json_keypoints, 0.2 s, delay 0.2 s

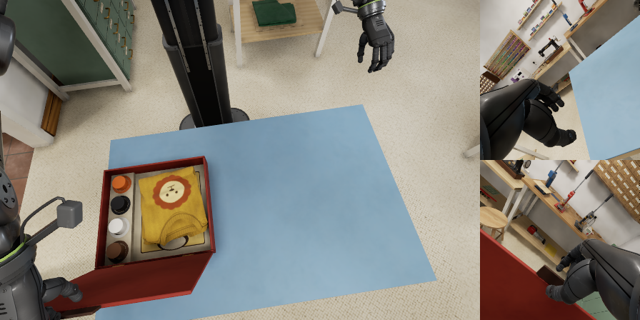R 750 -130 1154, 11 0 -99, 99 2 11, 15, tips 13 20 104, 13 59 105, 5 36 63, -8 34 56, -18 33 50. L 237 509 999, 25 6 -97, -95 -19 -26, 40, tips 12 -13 104, 18 -66 105, 3 -66 105, -10 -66 102, -23 -68 92. Base. Camera 719 117 1529, -40 1 -91, 11 99 -4
{"right": {"points": [736.8, -130.7, 1273.6, 732.1, -130.7, 1152.4, 767.2, -130.0, 1156.2], "thumb": [12.7, 19.8, 104.4], "index": [12.9, 58.9, 105.3], "middle": [5.4, 36.4, 62.9], "ring": [-8.3, 33.8, 55.6], "little": [-18.0, 32.7, 50.4]}, "left": {"points": [207.5, 502.1, 1115.3, 208.9, 503.2, 991.6, 266.0, 515.0, 1007.0], "thumb": [12.5, -13.0, 104.5], "index": [17.6, -65.7, 105.2], "middle": [3.3, -66.0, 105.4], "ring": [-10.4, -65.9, 102.1], "little": [-23.3, -67.6, 91.9]}, "base": [0.0, 0.0, 0.000]}

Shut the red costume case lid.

{"right": {"points": [735.2, -130.9, 1263.9, 734.2, -130.9, 1143.1, 762.0, -130.3, 1146.1], "thumb": [12.7, 23.3, 103.9], "index": [12.9, 55.4, 104.8], "middle": [5.4, 36.4, 61.9], "ring": [-8.3, 33.8, 54.6], "little": [-17.9, 32.7, 49.9]}, "left": {"points": [207.5, 502.1, 1115.3, 209.0, 503.2, 991.6, 265.9, 514.9, 1007.0], "thumb": [12.3, -12.3, 104.6], "index": [17.6, -66.0, 105.4], "middle": [2.9, -66.6, 105.1], "ring": [-10.8, -66.0, 102.5], "little": [-23.4, -67.6, 92.4]}, "base": [-0.2, 0.0, 0.000]}
